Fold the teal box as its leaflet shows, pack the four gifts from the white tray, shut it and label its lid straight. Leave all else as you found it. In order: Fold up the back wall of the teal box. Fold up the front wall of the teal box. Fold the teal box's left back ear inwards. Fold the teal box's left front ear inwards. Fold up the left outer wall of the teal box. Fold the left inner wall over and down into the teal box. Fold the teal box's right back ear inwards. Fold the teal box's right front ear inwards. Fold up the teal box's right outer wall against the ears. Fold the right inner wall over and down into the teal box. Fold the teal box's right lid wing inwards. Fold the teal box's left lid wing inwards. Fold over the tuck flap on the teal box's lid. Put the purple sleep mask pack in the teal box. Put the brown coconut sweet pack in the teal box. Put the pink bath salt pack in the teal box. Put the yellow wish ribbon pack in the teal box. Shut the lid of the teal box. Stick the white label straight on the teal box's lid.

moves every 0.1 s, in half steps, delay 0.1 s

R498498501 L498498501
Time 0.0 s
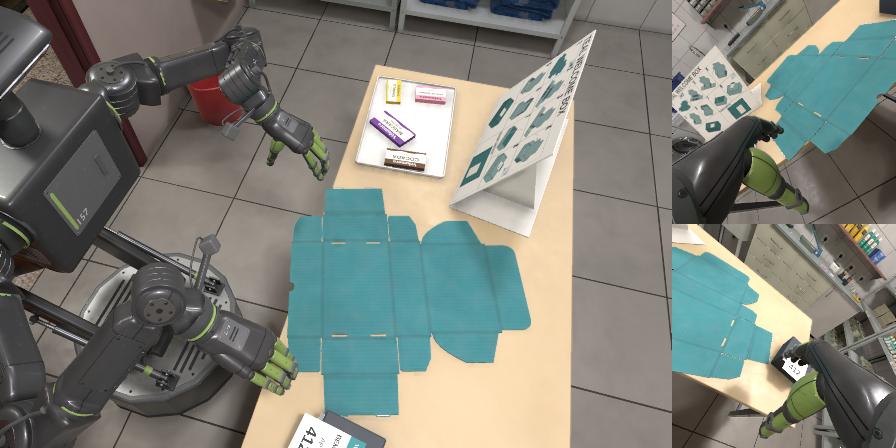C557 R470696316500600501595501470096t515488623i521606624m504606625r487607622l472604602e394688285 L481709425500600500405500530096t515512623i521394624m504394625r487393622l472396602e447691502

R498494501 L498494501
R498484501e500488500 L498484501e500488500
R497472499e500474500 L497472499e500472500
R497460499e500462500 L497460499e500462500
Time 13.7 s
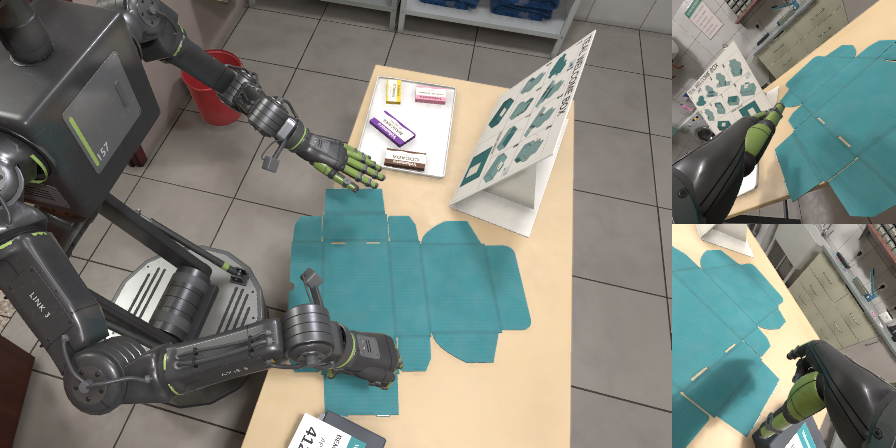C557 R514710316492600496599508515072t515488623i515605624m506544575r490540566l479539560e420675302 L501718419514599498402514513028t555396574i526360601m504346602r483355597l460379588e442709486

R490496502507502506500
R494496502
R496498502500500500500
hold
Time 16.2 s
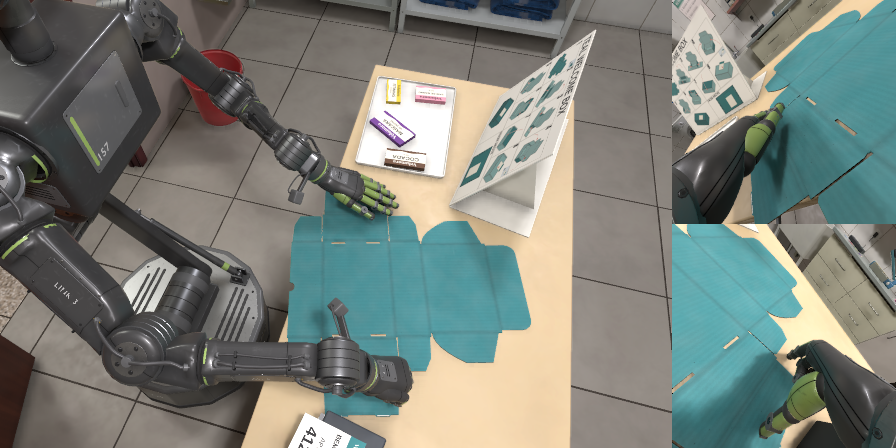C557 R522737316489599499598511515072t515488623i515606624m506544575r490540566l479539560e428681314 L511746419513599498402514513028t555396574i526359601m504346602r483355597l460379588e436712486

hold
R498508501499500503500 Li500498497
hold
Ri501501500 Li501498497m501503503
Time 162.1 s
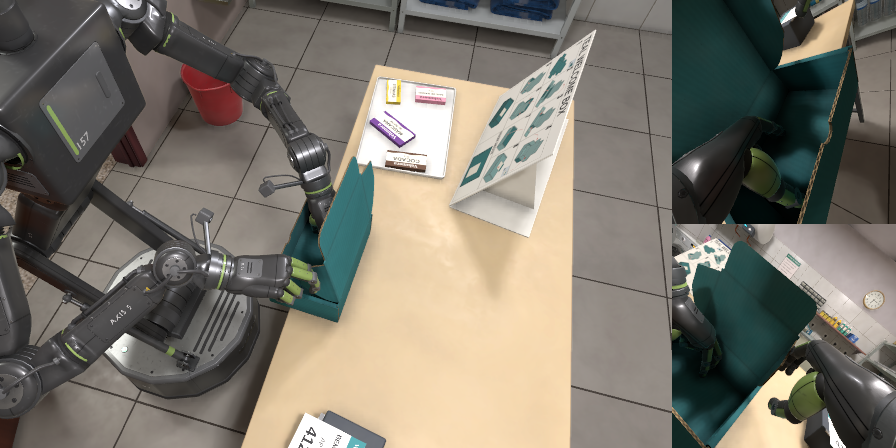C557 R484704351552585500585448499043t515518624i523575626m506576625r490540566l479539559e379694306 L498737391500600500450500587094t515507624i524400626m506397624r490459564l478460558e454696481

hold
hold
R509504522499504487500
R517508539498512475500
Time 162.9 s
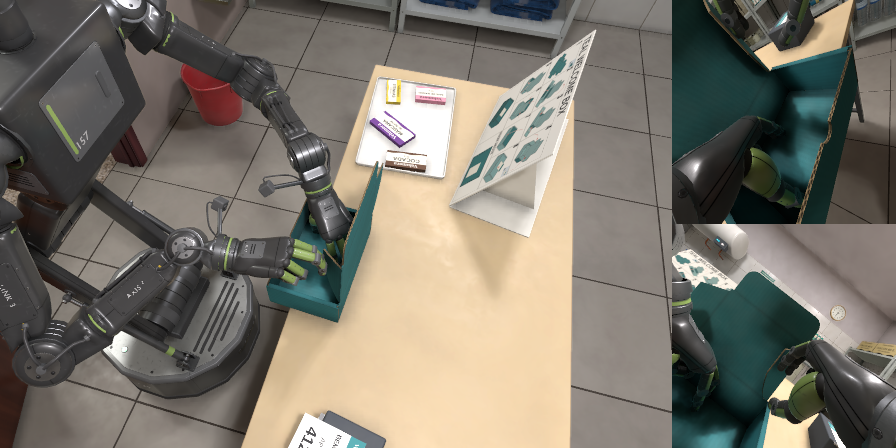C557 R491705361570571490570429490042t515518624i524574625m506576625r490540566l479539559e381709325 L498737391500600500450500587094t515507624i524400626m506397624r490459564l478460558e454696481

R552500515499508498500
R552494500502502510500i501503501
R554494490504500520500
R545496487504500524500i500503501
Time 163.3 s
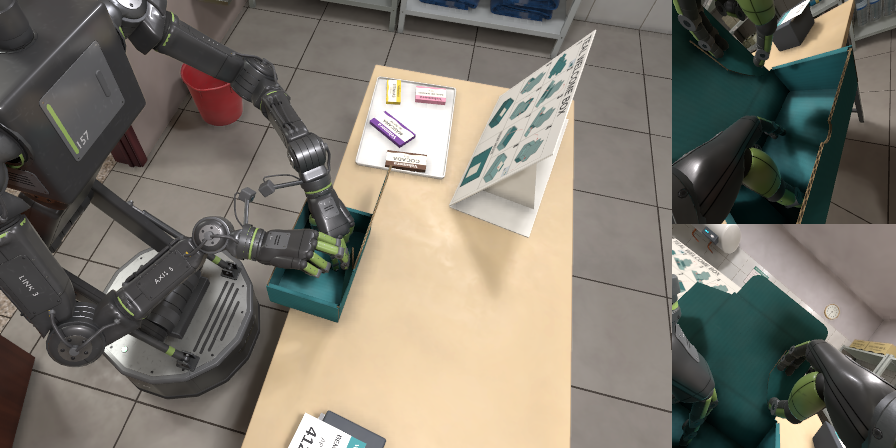C557 R503704362565575488573433486043t515518624i525575625m506576625r490540566l479539559e392708330 L498737391500600500450500587094t515507624i524400626m506397624r490459564l478460558e454696481

R500494496
R454494500500500500500e470504480
R435494491500496500500i500503500
R437494479501490508500
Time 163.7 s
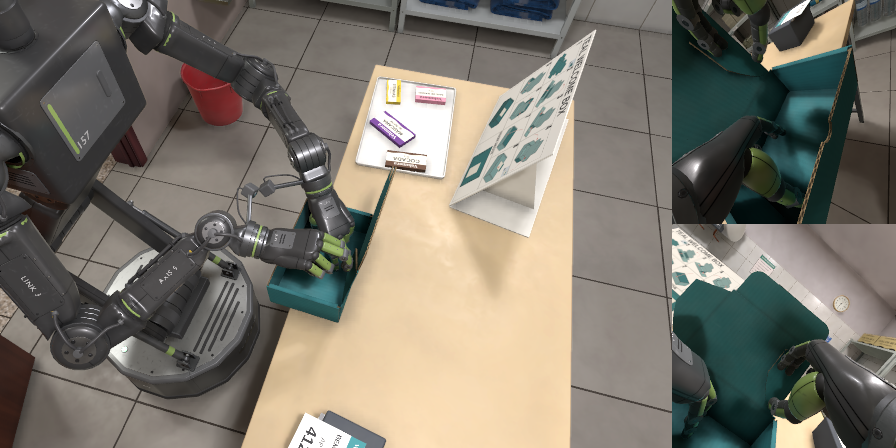C557 R497703361561578490577438487043t515518624i524576626m506576625r490540566l479539559e390706325 L498737391500600500450500587094t515507624i524400626m506397624r490459564l478460558e454696480

R450492469501486517500i499502500
R464492461501486523500i499501500
R477492457502486525500i499500500
R488492457503488527500i500499500
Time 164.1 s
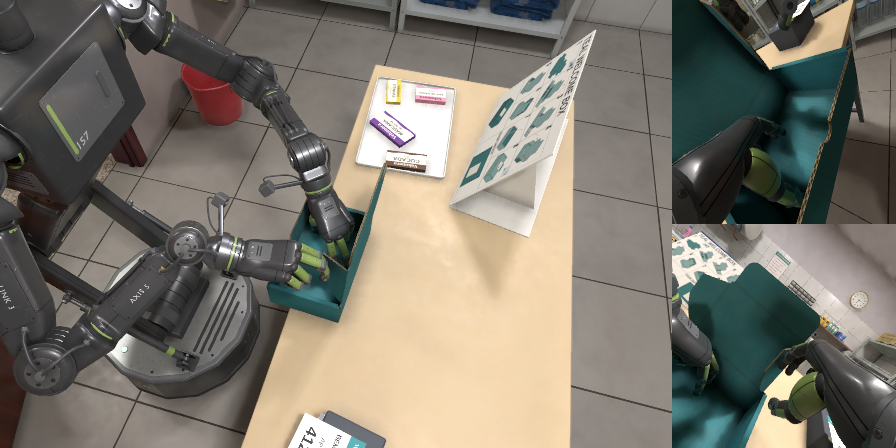C557 R488702353550587497587450495044t515518624i523578626m506576625r490540566l479539559e385698312 L498737391500600500450500587094t515507624i524400626m506397624r490459564l478460558e454696481

R496490454502486530500i500498500
R501492456501486528500
R502494473501492517500
R501496493
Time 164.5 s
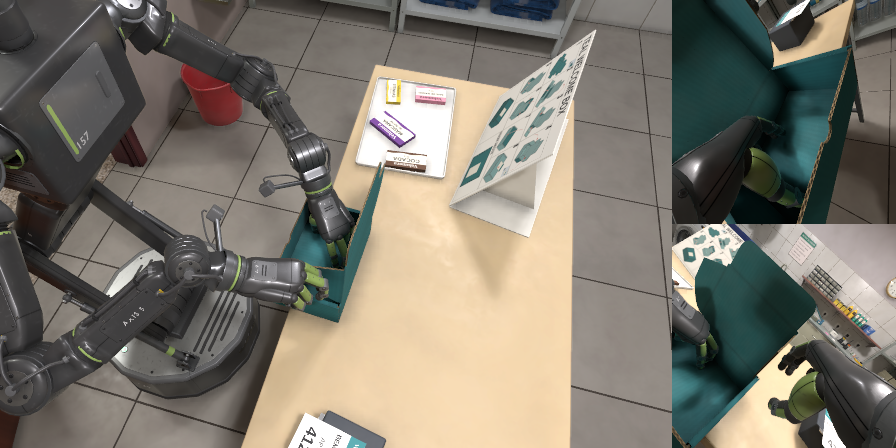C557 R487701345533594501594467503043t515518624i523576626m506576625r490540566l479539559e387688305 L498737391500600500450500587094t515507624i524400626m506397624r490459564l478460558e454696481

hold
hold
R468516516500486500500 L496488506
R439532530500472500500 L497454503
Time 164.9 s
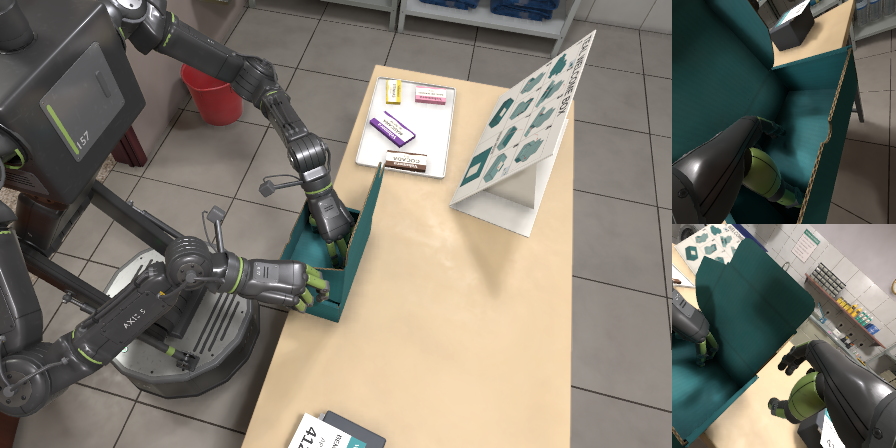C557 R485702346533594502594467506043t515518624i523576626m506576625r490540566l479539559e385688303 L498736391499600502450498587094t515506624i524400626m506397624r490459564l478460558e455696481

R431534538501468497500 L501422497503498503500t500501500i500499500r500500502l500500501
R440530543500470500500 L499412498t500494500i500504499m500507500
R467526555498480512500e509498501 L502416504t500488500i500510499m500513500
R496522567494490522500 L506426515i500510499m500512500
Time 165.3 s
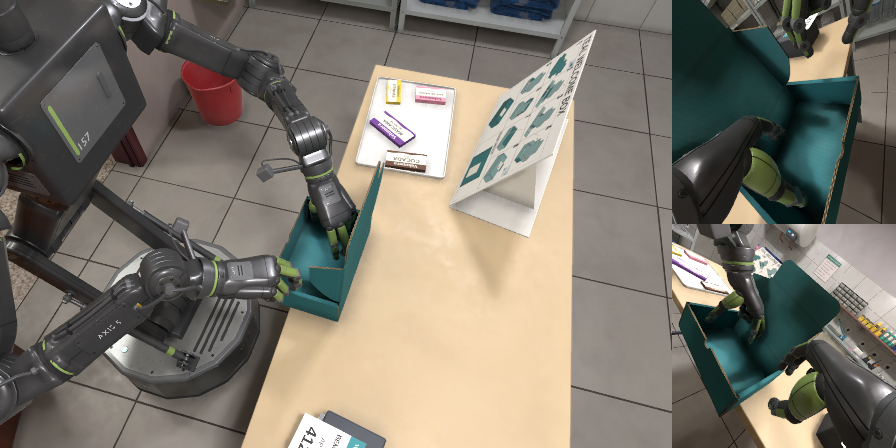C557 R473709356529595508592469525043t515518624i523576626m506576625r490540566l479539559e377687301 L498719391498600503449497586081t515500625i524405626m506405625r490459566l478460559e460690479

R523520575493496529500 L514448548t500490500i500510500m500512501
R540518574491500530500 L523468584t499488500i500513500m500512500
R556516559492500527500 L529478599t500488500i500513500m500512500
R567518541492500523500 L535478596497502499500t500499500i500500499m500501500
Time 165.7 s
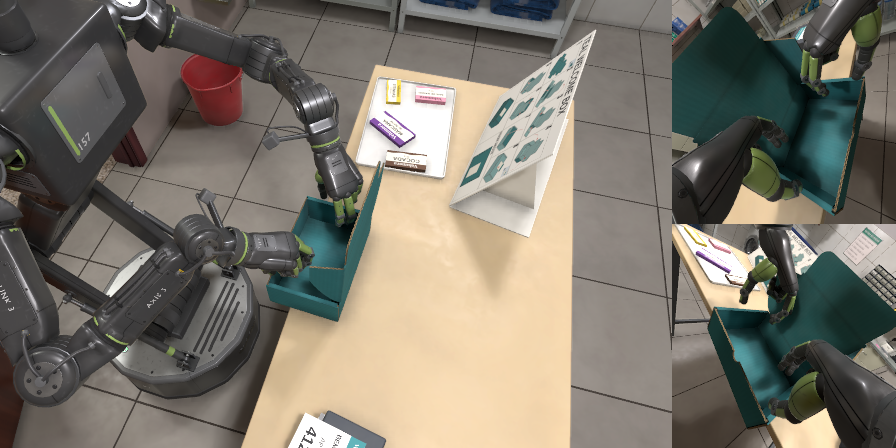C557 R480714370508600503595491528043t515518624i523576626m506576625r490540566l479539559e399690312 L503711406498600503449497586051t515486625i524420625m506420625r490459566l478460559e460685490

R563532521494498516500 L541476591497502497500t500494499i500501500m500503499r500500498l501500499
R549548507496494511500 L547476589497502497500t500498500i500503500m500503500r500501500l501501500
R530566498498490505500 L547476589497504497500t500497500
R515574494499488503500 L544476583497504497500t500499500i500501500m500501500r500500501
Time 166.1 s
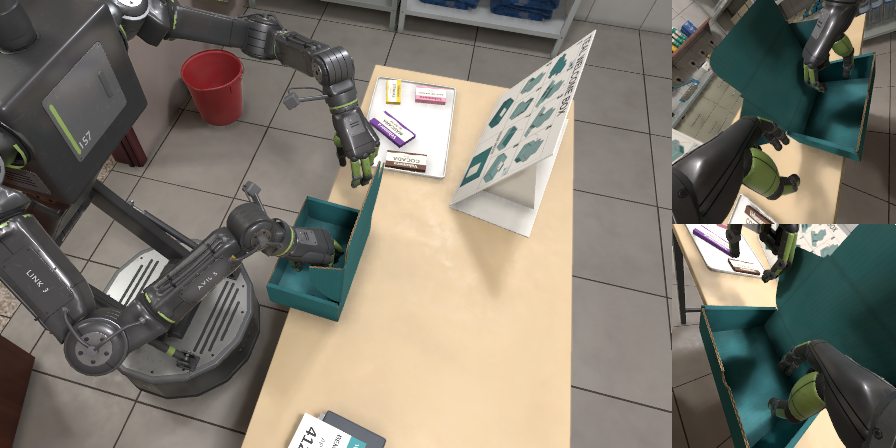C557 R491725373498600499594502533043t515518624i523576626m506576625r490540566l479539559e409690320 L513706426500600500451500587045t515483624i524423625m506424625r490460566l479461559e457681503

R505550496500492500500 L526484550t500492499i500503500m500503499r500499498l500500499
R500516496 L507492517t500499500i500501500m501500500r500499500l500499500
L497498499t500501500
R497498497 Lr500500501l500500501
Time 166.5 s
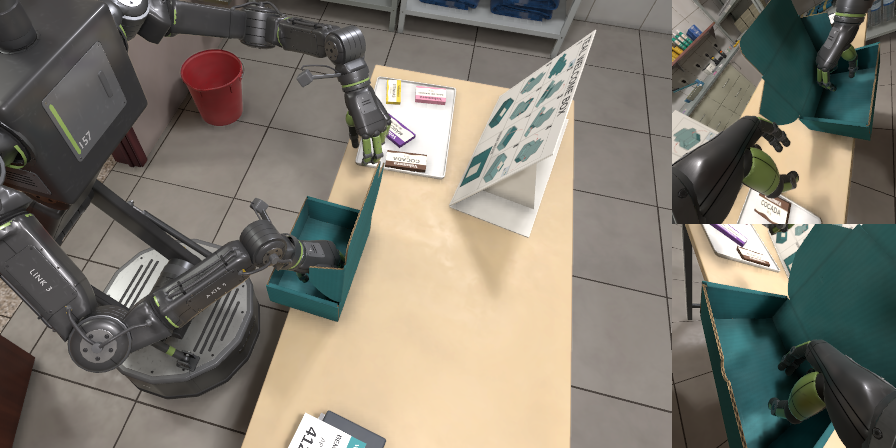C557 R492732373498600499593502536043t515518624i523576626m506576625r490540566l479539559e408692321 L517704432500600498452501588041t515480624i524425625m507425625r490459566l479461559e457679507

hold
hold
R497496499 L497498497
R497496497
L497498497
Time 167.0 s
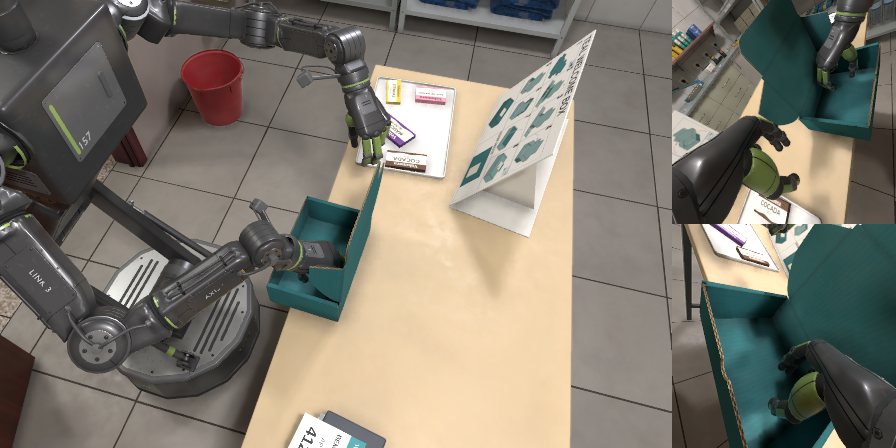C557 R492731373498600499593502536043t515518624i523576626m506576625r490540566l479539559e408692321 L516704432500600499452501588043t515482624i524425625m507424625r490459566l479461560e457679506

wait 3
Rt500499500i500501500m500499500
Rt500493501i499509501m499491497
Rt500482501i496520501m499475480
Rt500475500i495522500m500470459
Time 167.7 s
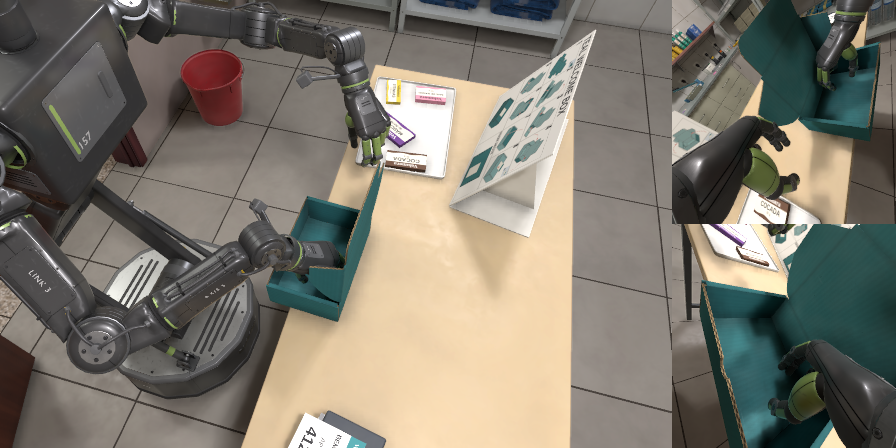C557 R492731372498600499593502536047t515514625i523582626m506570623r490540566l479539559e408692321 L516704432500600499452501588043t515482624i524425625m507424625r490459566l479461560e457679506

Rt500477498i494520497m500479460
Rm501493472
Ri497505498m501499491
Rm500500495
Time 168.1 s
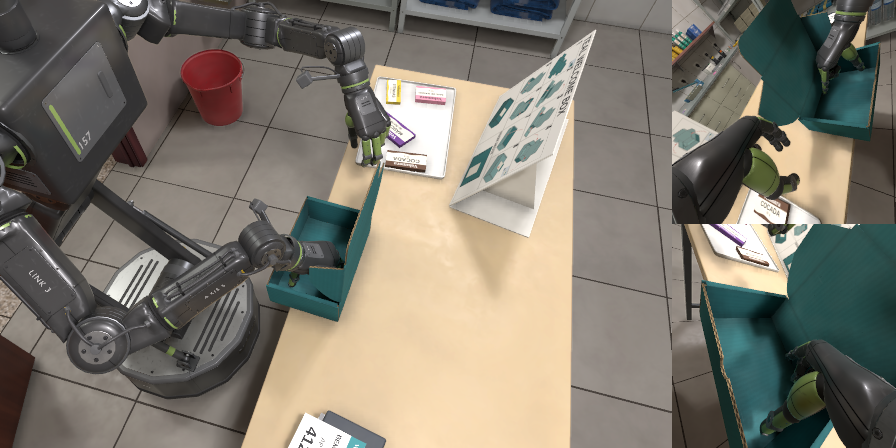C557 R492731372498600499593502536071t515488623i516605624m506543578r490540566l479539559e408692321 L516704432500600499452501588043t515482624i524425625m507424625r490459566l479461560e457679506

Rm500500497
R497508499500498500500t500507502i499498501
R496528502t500512503i500493502m500500497r500501499l500500499
R494540502t500505501i500499500m500500499r500501500l500500501
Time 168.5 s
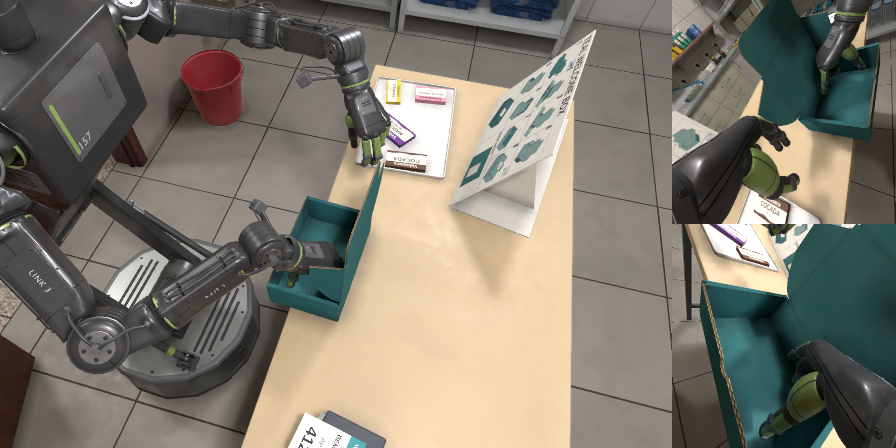C557 R492733372498600499593502537068t515491624i515604624m506543574r490540566l479539559e407693322 L516704432500600499452501588043t515482624i524425625m507424625r490459566l479461560e457679506

R494538502t500506501i500495501m500500499r500500499l500500499
R494526501t500496499i500503499m500500501r500500501l500500501
R491526499t501497500
Rt501496499i501506498
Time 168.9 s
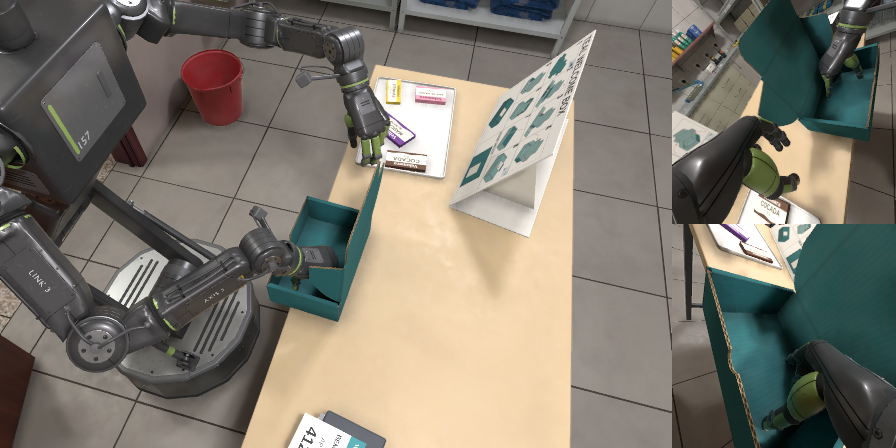C557 R492737373500600500593500537061t514495625i514597626m506543574r490540566l479539559e406694322 L516704432500600499452501588043t515482624i524425625m507424625r490459566l479461560e457679506

hold
Rt502496499i502507498
Ri502508498 L519494490497494499500
Rt503497499i502508497 L557488476494484496500
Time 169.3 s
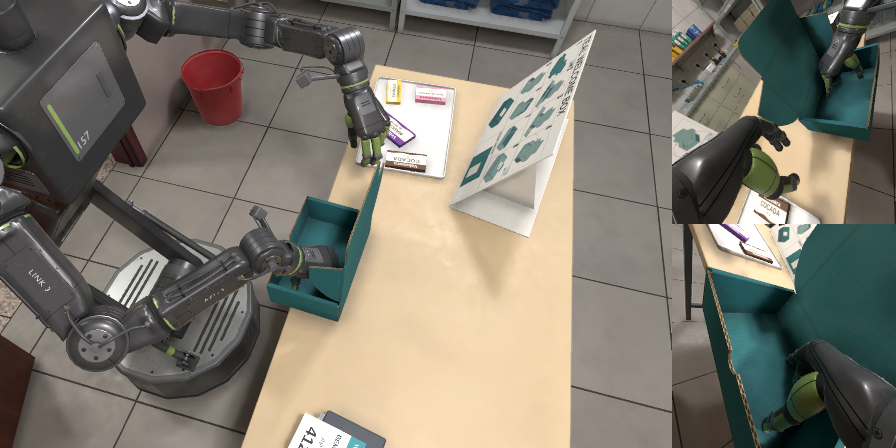C557 R492737373500600500593500537062t514493624i514597626m506543574r490540566l479539560e406694322 L517704432500600498451502587043t515482624i524425625m507424625r490459566l479461560e457679505

Ri502508497 L573484462493478494500
Rt503496499i502508497 L562486452493478494500
Ri502509497 L524490450493478494500
Rt503496500 L479494455496480495500
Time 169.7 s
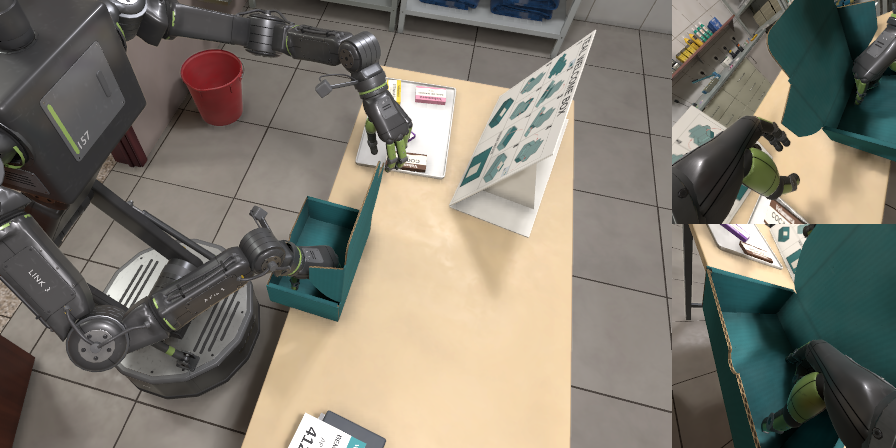C557 R492737373500600500593500537063t514493624i515598626m506543574r490540566l479539560e406694322 L530702423504600494439507579043t515482624i524424625m507424625r490459566l479461560e462679495

Ri502510496 L445500473495484493500
Ri502511495 L431504497492486491500e466524547
Rt503496499i503512495 L430504508486488487500
Ri503512495 L433506500481488482500
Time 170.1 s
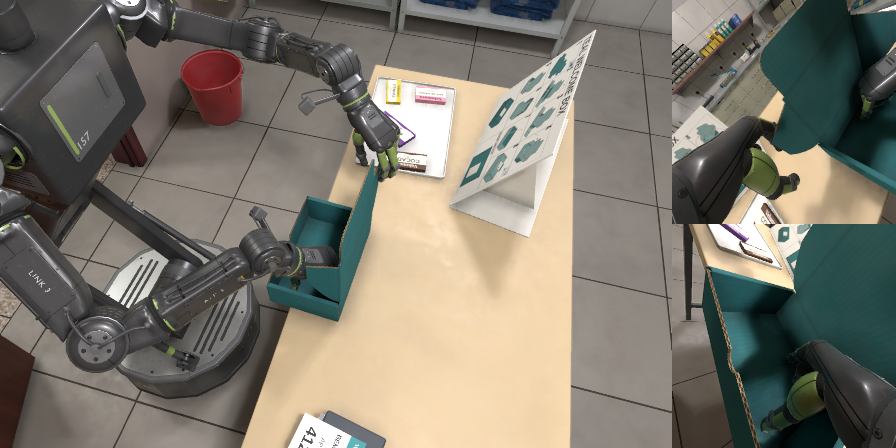C557 R492737373500600500593500537063t515493624i515599626m506543574r490540566l479539560e406694322 L519702419512599489430516570043t515482624i523424625m507424625r490459566l479461560e455684503

Ri503513495 L440506487479488481500
Ri502514494 L450504476477490477500
R493524499i502515493 L459504470478490475500i501501500
L466504467478488475500
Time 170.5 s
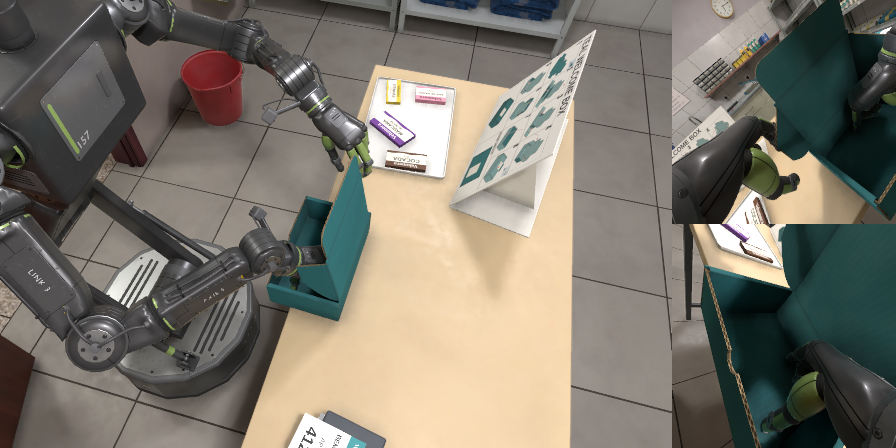C557 R492737373500600500593500537065t515492624i516601625m506543574r490540566l479539560e406694322 L508704416529593477428537559043t515482624i523425625m507424625r490459566l479461560e444694507

Ri501513494 L477502471482492479500i502499500
Ri501512494 L488500483
Ri500511494 L497498493498500496500
Rt501505501i499499500
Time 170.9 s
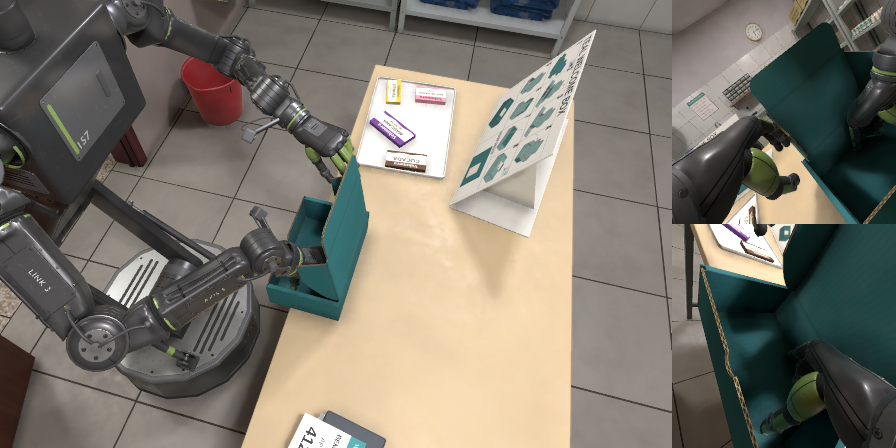C557 R492737373499600499593501537069t515491624i517606624m506543574r490540566l479539560e407694323 L505704412541586470430551551043t515482624i523425625m507424625r490459566l479461560e438700505

Rt501512503i499490503m500500498r500500497l500500498
Rt501518503i499484504m500500497l501500497 L499500492499500498500
Rm500500497 L495502478493494490500
Rt501516503m500500497r500500497l501501497 L491506463489488479500i501499501
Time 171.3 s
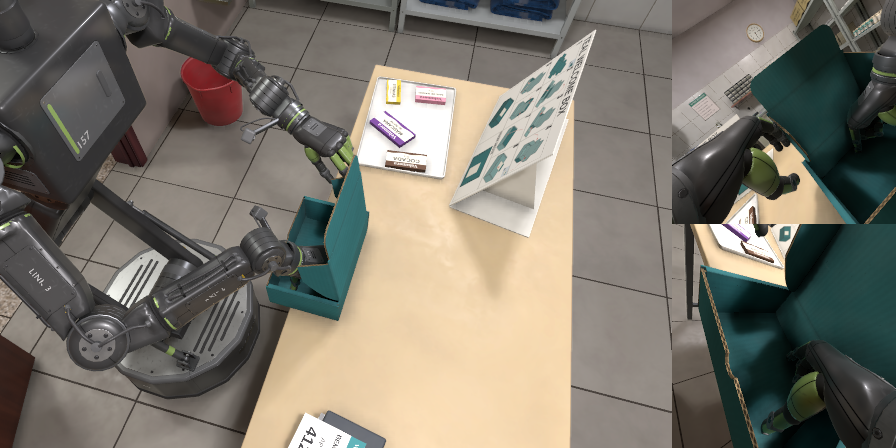C557 R492737373499600500593501537066t513492624i515602625m506543572r490540564l479539558e406694323 L505704412543585469431553549043t515482624i524425625m507424625r490459566l479461560e436703503

Rt502513503i501490503m500500497 L492508451485486476500
Rt502510502i501492502m500500497r500500497l500500498 L501508445485484476500
Rt502508502i500494502m500500497r500500497l500500498 L514506446490484481500
Rm500500497l500500498 L524504449494486487500i501498500
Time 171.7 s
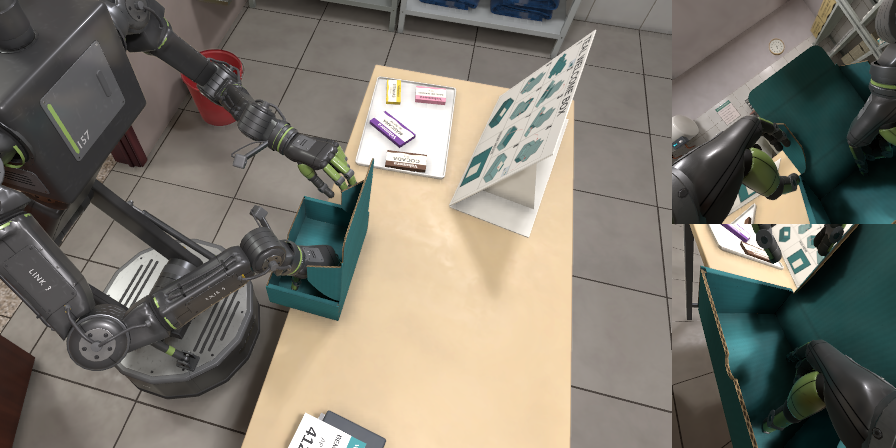C557 R492737373499600500593501537065t513493624i515603625m506543568r491540561l479540555e407694323 L505705402560573466436569535042t515482624i524425626m507424625r490459566l479461560e426715488

Rm500500497r499501497l500501498 L534498457502492499500e521502443
Rt502509502i500490503m500501498 L542494467507498510500e552482463
Rt501514502i500485503m500501498l500501499 L547496473510500519500i501497500e566470467
Rt501515503i500484504r500501499l500501499 L542498480512500523500i500497500e562468471
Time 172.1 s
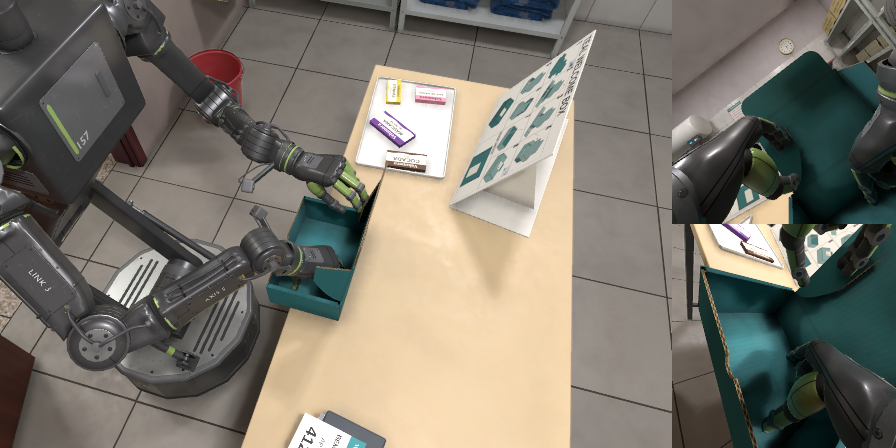C557 R492737373499600500593501537065t514493625i515603625m506544565r490541558l478541553e407694323 L512705394560574470433567533042t515482624i524425626m507425625r490459566l479461560e434713478

Rt501514502i500487503l500501499 L503494503507500510500i500497500m499499500e522488499
Rt502512502i501490502m500501499r500501499 L463494526499500498500
Rt501511502r500501499l500500499 L452494545500504500500i500497500
Rt501510502i500491502 L460492554506510508500
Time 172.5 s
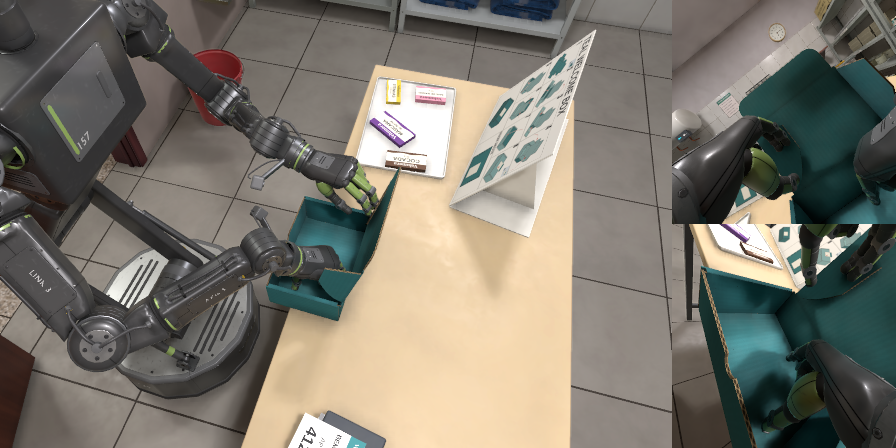C557 R492737373499600500593501537065t514494624i515602625m506545563r490542557l478542552e407694323 L510704396555579472429561535043t515482624i524424625m506424625r490459566l479461560e434712482

Rt501507501i500492502 L480492554509514516500
Rt501505501i500493502m500499501r500500501l501500501 L495494550510514519500i499499500
Rt502503501i501495502m500499503r500499502l501499502 L506492545513514520500i499500500
Rt502503501i501496501m500499504r500499503l501499503 L515492541516514522500
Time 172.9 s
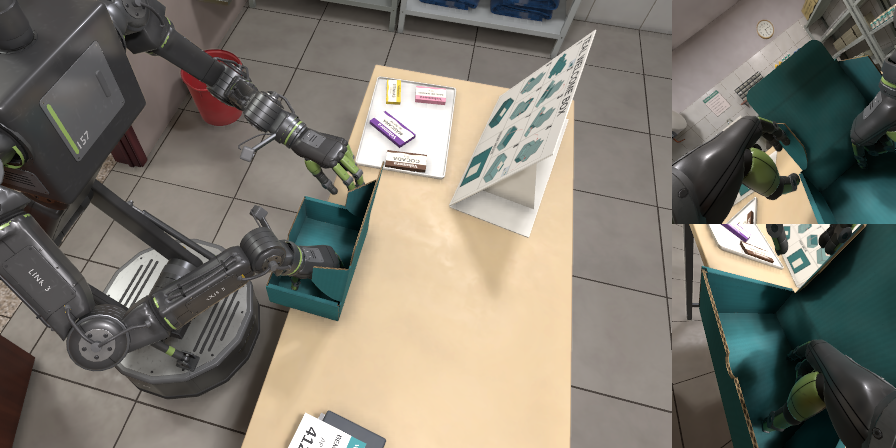C557 R492737373499600500593501537065t513493624i515602625m506545564r490542557l478542551e406694323 L506703407542586473427550546044t515482624i524423625m506424625r490459566l479461560e439705495

Rt501502501m500499504r500499503l501499503 L525490537517514523500i500501500
Ri500497501m500499504r500499503l500499503 L527492532517514523500i500502500
Rr500499503 L517494519511510515500
Rt501502500i500497501m500500503r500500503l500499502
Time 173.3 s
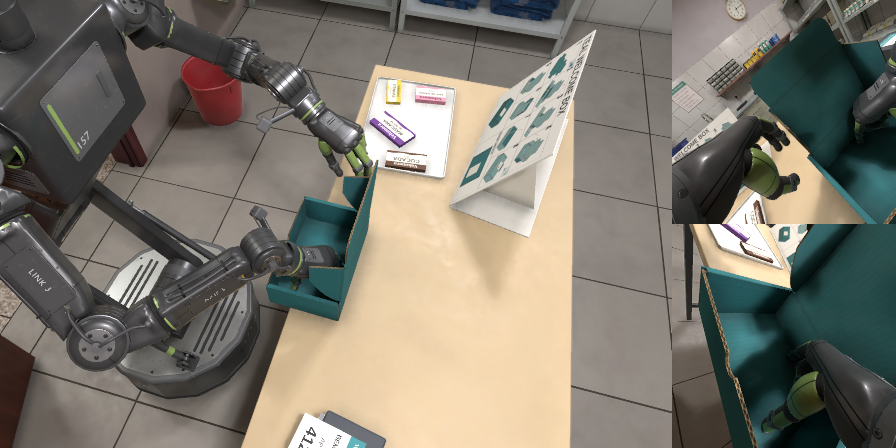C557 R492737373500600500593500537066t514493624i515603625m506543569r490541561l479540555e406694323 L511701415525595480425532558044t515482624i523424625m506424625r490459566l479461560e448695500

Rt501503501i500496501r500500502
Rt502508502i501492502m500500501 L497498499
Rt502510502i501491502m500500497r500500497l501501498 L499496498t500497500i500503500m501503500
L509468490500498500500t500495500i500505500m501505500
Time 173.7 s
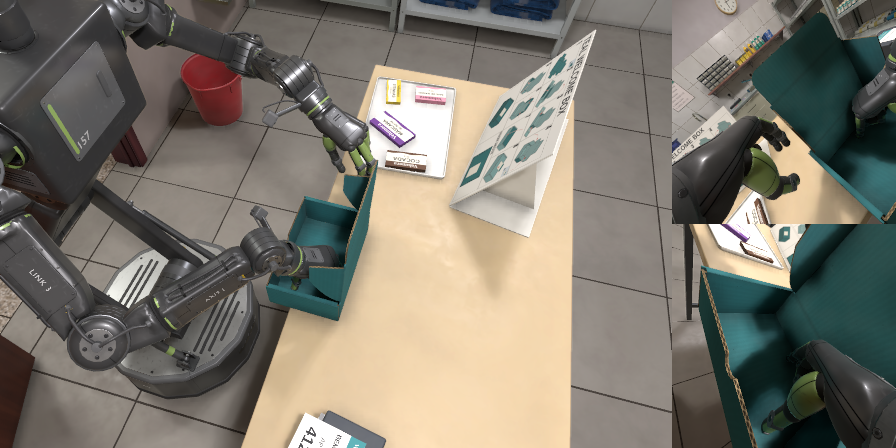C557 R492737373500600500593500537065t514492624i515600625m506543570r490541562l479539556e406694323 L511701416524595481425531559042t515481624i523425625m506424625r490459566l479461560e448695500

Rm500500497l501501498 L520430476499496498500i500505500
Rt501509502m500500497r500500497l500500498 L526408469498494496500t500499500i500501500m500501500
Rt501508502i500495502 L526406469499494498500t500493499i500503499m499503499r500500499l500500499
Rt501507502i500496501m500501498r499501498l500501499 L526406469499494498500t500499500i500501500m500501500r500501500l501500500
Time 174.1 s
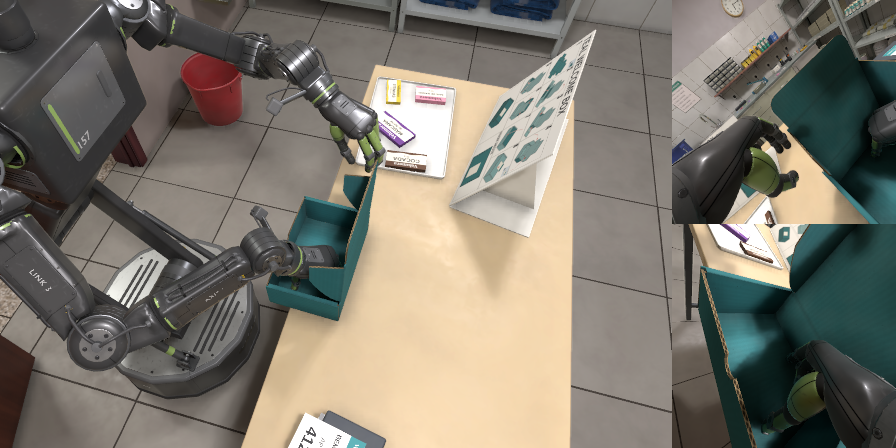C557 R492737373500600500593500537065t514492624i515600625m506544566r490541559l479540553e406694323 L516684410526595481424532556033t515477624i523429625m506428625r490459566l479461560e458688491

Rt501506502i500496501m500501500r499501500 L525408467498494496500t501492498i500505499m500504499r500500498l500500498
Rl500500501 L519420457t500501501i500500501m500501501r500500501l500500501
Ri501495501m500500502r500500501 L509438444499496498500t500494499i500502500m500502500r500500499l500500499
Rt502504501r500500502 L495460426t499502501m500501501r500500501l500500501e523466436
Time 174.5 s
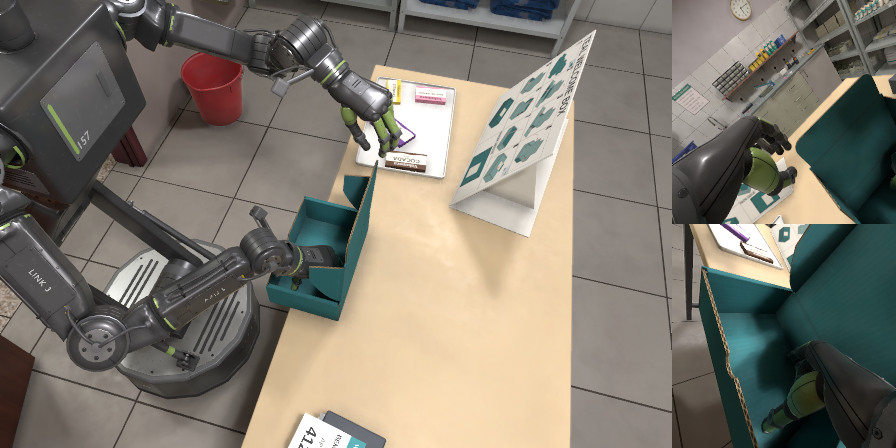C557 R492737373500600500593500537066t514493624i514602625m506544566r490542559l478540554e406694323 L520667401528594481422534553027t515473624i523432625m506431625r490460566l479461559e466679478

Ri501496502l501500501 L482480412t500496499i500503499m500503499
Rt501503501i500496502m500500502r500500502l501500501 L481504430t500501501i500501500m500502500
Rt501502500i500497501l501499502 L487526460t500497500i500503500m500505500
Rm500499503r500499502 L494540485t500498501i500503501
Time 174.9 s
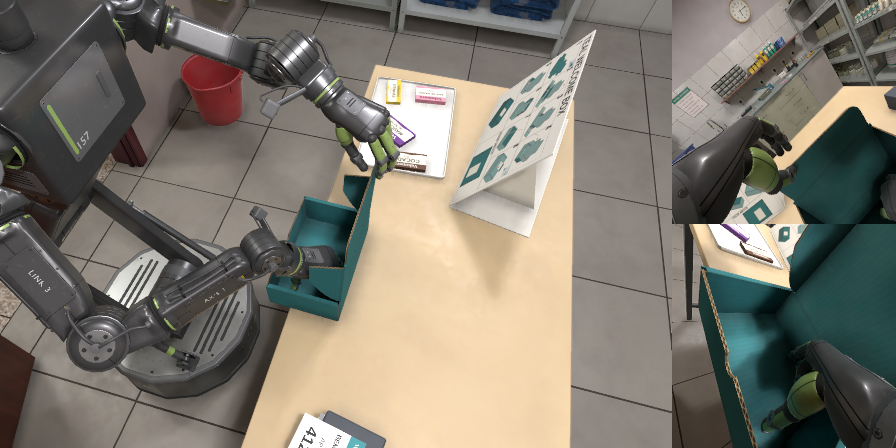C557 R492737373499600500593501537066t514493624i515602625m506544569r490541561l479540555e407694323 L517667386528594481422534553022t515471624i523434625m506434625r490460566l478461560e467677467

Rt501505501i500495501 L495546498497500499500t500496500i500504500m500504500
Rt501508502i500493502m500500499r500500499l500501499 L494532502492500491500t500497500i500504500m500505500
Rt501506502i500495502 L494514502488500481500t500496500i500505500m500505500
Rt501505501i500497501 L493504503486502478500t500496500i500504500m500505500
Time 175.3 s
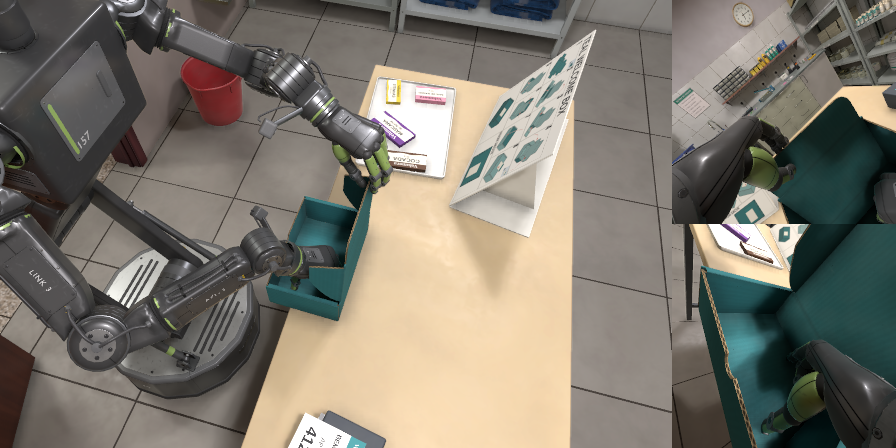C557 R492737373500600500593500537066t514492624i514601625m506544569r490541561l478540555e406694323 L517674386535591476425542551012t515467624i524439625m506440625r490460566l478461560e464684471

Rt501505501i501496501 L493502503483502477500t500496500i500505500m500505500
Rt501508502i501494502 L491502504483500477500t500496500i500505500m500505500
Rt502507502m500500498r500501499l500500499 L489502505483500475500t500501500i500500499m500505500
Rt501505501i500495501 L487504506480500474500t500498499i500503499m500501500
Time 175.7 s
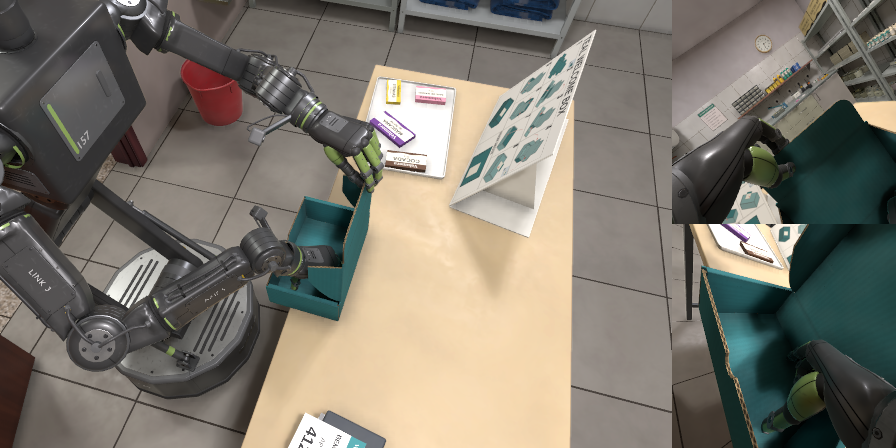C557 R492737373499600500593501537065t514493624i515602625m506544568r490541560l478540555e406694323 L515674387550579466435561545007t515465625i524441626m506447625r490460566l478461560e458692477

Rt501505501i500494502m500500499 L485508506479500472500t501489497i499507498m500503498r500500499l500500499
Rt501508502i500491503r500500499 L485510506480500469500t502481494i498511497m499506496r500500497l501500497e451548523
Rt502506502i501493502m500500499l501500499 L485510504480500469500t502478492i497515495m499508496e447548518
L488514503478500470500m499507496r500500497l501499497
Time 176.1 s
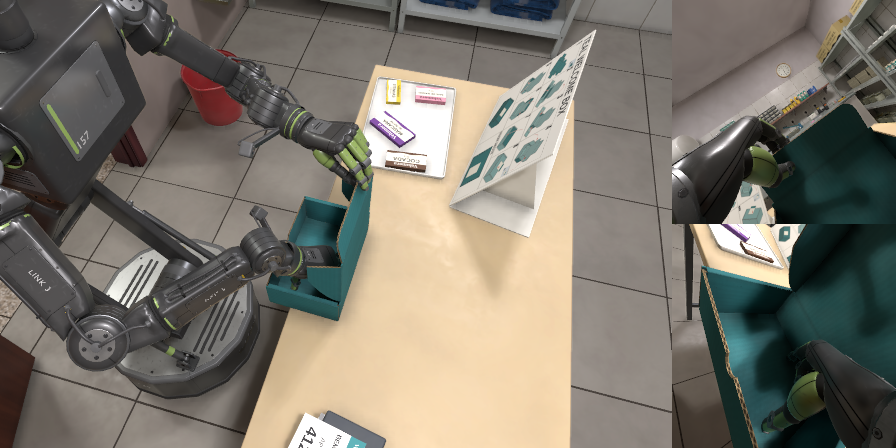C557 R492737373499600500593501537065t514493625i514601625m506544567r490542559l478540554e407694323 L513675388566561455450579534004t515463624i525440626m506448624r490460563l479461557e447703481

Rt501507502i501493502 L493518503478500470500r500500497l501499497
Rt501511502i501490502m500501499r500501498l500501499 L494522502478500470500
Rm500501498 L497528503480500469500r500500497l500500498
Rr500501498l500501498 L497534503486500478500
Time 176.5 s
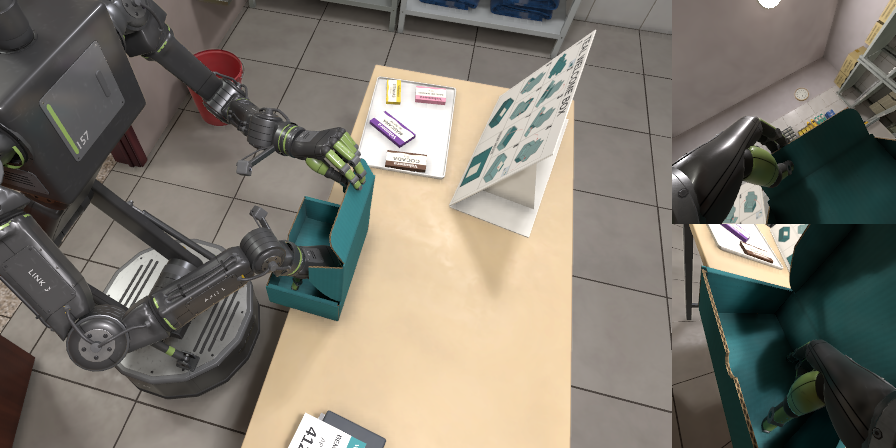C557 R492737373500600500593500537063t514494624i515600625m506545565r490542558l478541553e406694323 L511677388577537447469593521002t514461624i525441626m505448624r491460560l479460554e430715477

Rm500500498 L499538503493500490500t504483493i496515494r499500497l500500498
Rr500500499 L501540502496500495500i497513495m500509495l500499498
L503542501496498495500t503488496i498511496m500509496
L504542500t501496499i499504499m500504499r500499500l500500501
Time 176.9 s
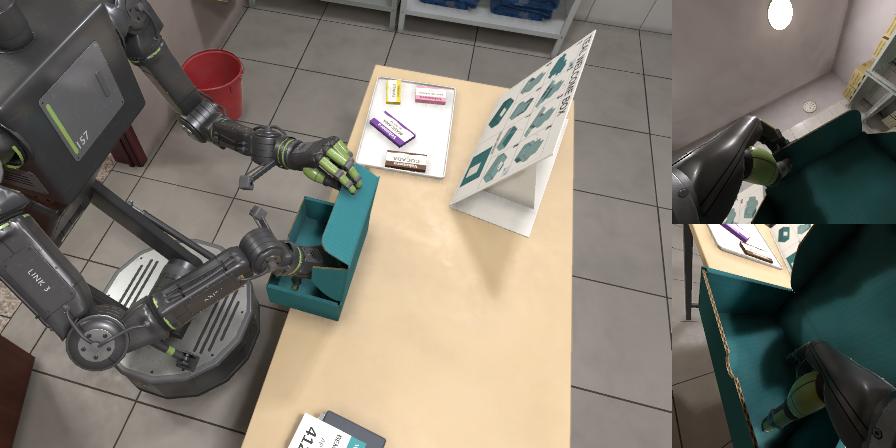C557 R492737373500600500593500537064t514493625i515599626m506545563r490543557l478542551e406694323 L510683388579529446476596516000t515459623i524444625m506446624r490460558l479459552e416720468

L503540501500496500500t500501500i500498500m499500500r501500501
Rt501508502i500494502 L501536502502494504500t500502499i500495500m500497500
Rt501507502i500495502 L501532502504490509500t500499499i500499500m499501499
Rm500500501 L502526499505490511500t500501500i500499500m500502499e495502504
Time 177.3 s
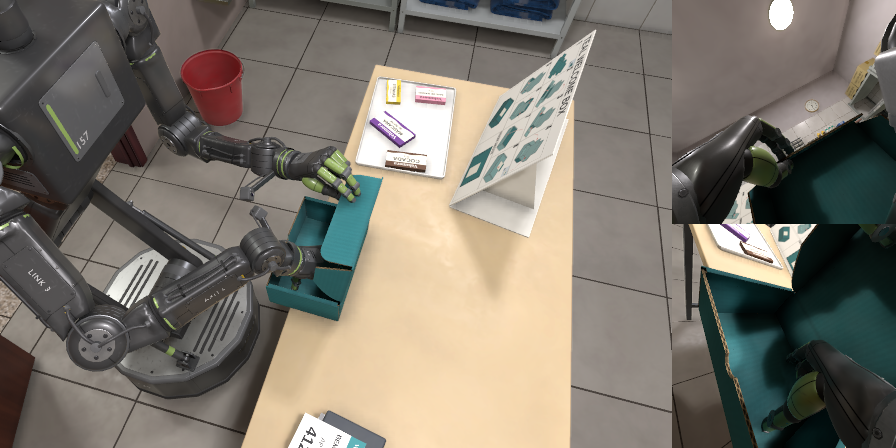C557 R492737373500600500593500537064t514494625i514600625m506545563r490543556l478542551e407694323 L509690389580530449474595516006t514460623i524440625m506440626r491460559l478460553e408722462

Rt502508502i501493502l500500501 L502526499507492510500t500507501i500494500m499498499r500500501l500501501
Rt502509501i501491502 L504528500507496510500t501511501i500492500m500496498r500500502l500500502
Rt502507501i501491502 L508528499506498513500t501509501i499496500m500500498l500500502
Rt501509502i500490503m500500499l500500499 L510526498506498513500t501511501i499492500m500496498r499499504l500500502
